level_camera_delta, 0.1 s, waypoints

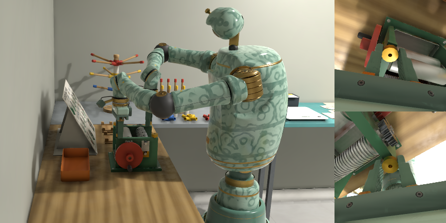R -56 551 1967, -1 100 0, 18 0 98, 27. L -167 551 1771, -1 100 0, -29 0 96, 27. Base. Camera 708, 1 25 97, 100 -5 0

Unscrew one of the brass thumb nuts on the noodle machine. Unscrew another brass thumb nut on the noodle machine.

R500500500500443500488 L501500500501443499487 B500500500
